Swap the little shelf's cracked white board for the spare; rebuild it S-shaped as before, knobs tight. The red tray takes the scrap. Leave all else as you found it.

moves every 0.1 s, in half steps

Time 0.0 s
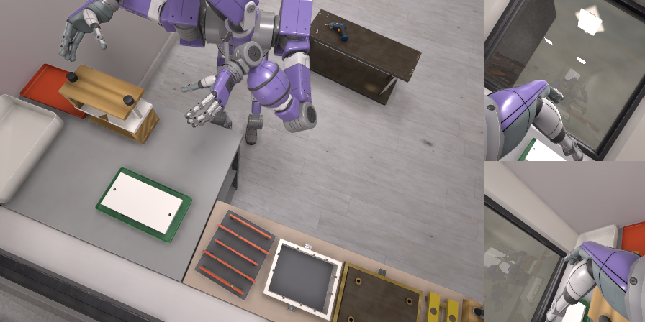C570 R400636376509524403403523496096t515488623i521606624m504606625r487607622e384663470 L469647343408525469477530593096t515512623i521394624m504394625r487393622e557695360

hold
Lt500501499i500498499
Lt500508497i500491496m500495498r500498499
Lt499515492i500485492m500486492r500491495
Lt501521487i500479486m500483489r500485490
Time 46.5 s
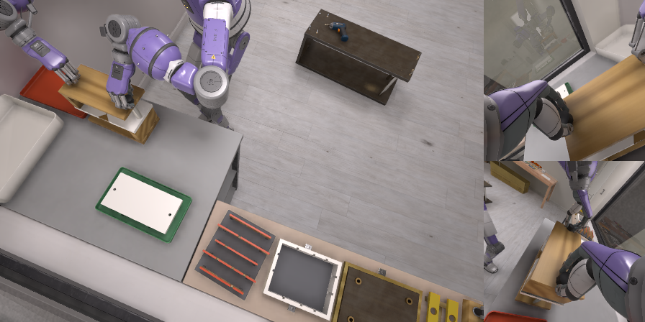C570 R361684393500600500583499444024t516528624i522566625m504567625r487563622e342636477 L411684370500600500537501593024t515472624i521434625m504433625r487438621e485648355

R500500500501504502500t500499500i500502500m500502500r500502500 L501500497502504499500t500501500i500498500m500498500r500498500
R500500500501520502500t500499500i500503500m500503500r500503500 L502500499500520500500t500501500i500498500m500497500r500497500
R502500499501556502500t500499500i500503500m500503500r500503500 L503500501500558500500t499502500i500497500m500497500r500497500
R503500497500590500500t500492500i500507500m500507500r500510500 L503502501500590500500t499508500i500493500m500493500r500489500
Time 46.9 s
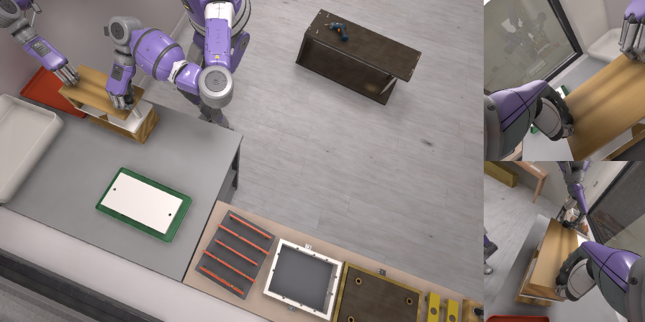C570 R361684393499600501571501430028t516526624i522569625m504570625r487566622e341635481 L411684370500600500553500585029t516474624i521432625m504430625r487435621e490647355

R504500499500606500500i500507500r500511500 L504500500500606500500t499509500i500493500r500489500
R504498499498608501500t499493500 L504500500500610500500t499508500
R504500499497608499500 L504498500503610501500t500503500r500496500
R500500496497610499500i499501500 L504500499503612501500i500499500
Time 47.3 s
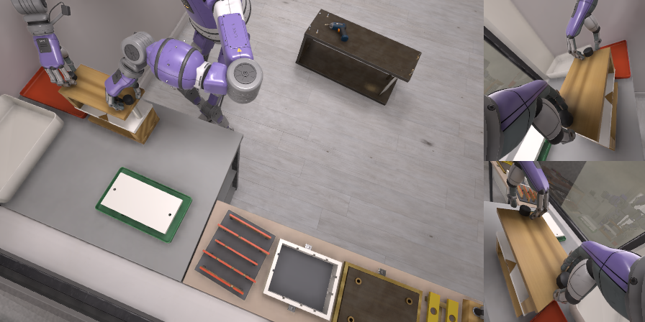C570 R362684393499600501506501400042t515518624i522575625m504576625r487576622e339631489 L412684371502600500597498526044t515483624i521425625m504424625r487424621e507642356

R498500494498612501500 L501498497501612504500
R498498494498610501500 L500498496501608504500
R498498494500612500500 L500498496501608502500
R496500495500612500500 L499498498501610502500
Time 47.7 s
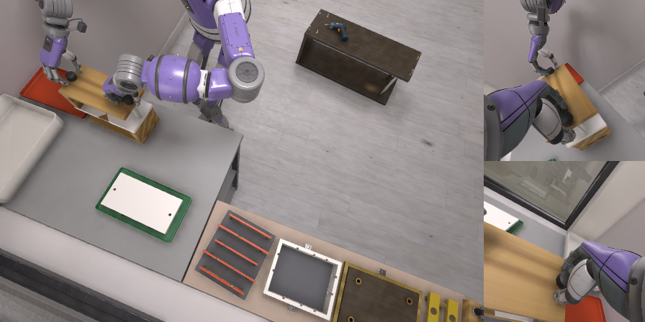C570 R361684392501600500435500424043t515518624i521576625m504576625r487577622e341632479 L413684370501600500588499452044t515483624i521424625m504424625r487424621e505641356

R497500497501612502500 L500500500501612502500
R497502499501608502500t500502500m500499500r500499500 L499500498500608500500t500499500m500501500r500501500
R500500500503580501500t500507500i500494500m500493500r500493500 L499500498500580500500t500493500i500506500m500507500r500506500
Rt500512500i500489500m500488500r500488500 L500500500t500488500i500511500m500512500r500512500
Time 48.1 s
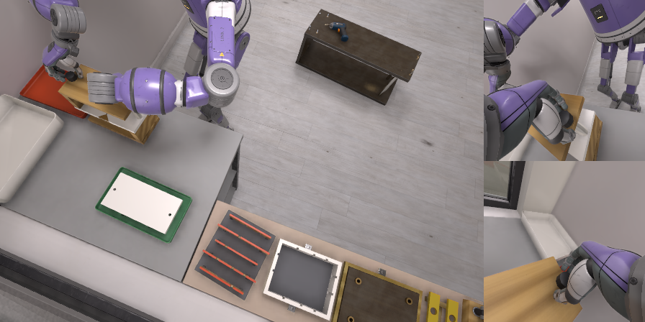C570 R361684391500600499401500485040t515520624i521575625m504575625r487575622e348636462 L413684370500600500535500406041t515481624i521425625m504426625r487425621e489645354

Rt500511500i500489500m500488500r500488500 L502500499499506498500t500489500i500511500m500512500r500512500
R501502502503498501500t500503500i500499500m500499500r500495500 L503500501499496498500t500499500i500501500m500501500r500506500
R500502500502468499500t501508498i500498499m500499499r500498500 L500500500499466498500t501496499i499501499m501500499
R503500501502426499500t501515495i500494498m500497498 L500500500499426498500t501489497i499505498m501502498
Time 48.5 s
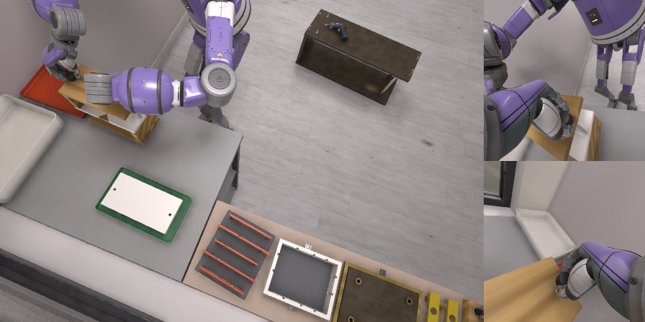C570 R361684391500600501402500481026t515527625i521568625m504568625r487565622e348636462 L413684370501600500539500408027t515474624i521432625m504432626r487436621e490645354

R501498504500398500500t501518494i500491497m500494497 L501498502498398501500t502483495i499509498m501505498
R501496504500390500500t500518494i500490497m501492497r500499500 L499498503498390501500i500509498m500506498
R500496504499390498500r500498500 L498496501501388502500t501485495i500511497m500509497r500503500
R499496503499392498500t499516495i499490498m501492498 L498496501501392502500i500512497
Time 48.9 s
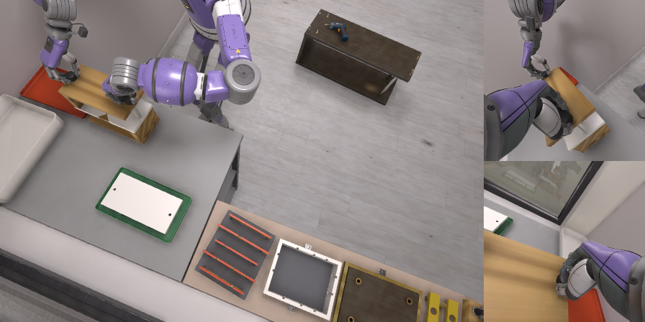C570 R362684392500600501440501420022t516530624i521566625m504568625r487564622e341635479 L413684370501600500591499458023t516470623i521433625m504432625r487436622e506643356

R499496503499390498500 L498496501498392501500m500508498
R499496503499390498500 L496494501498392501500i499511497
R497496503499390498500 L496496500499390503500
R496496501499390498500 L497496499501390502500
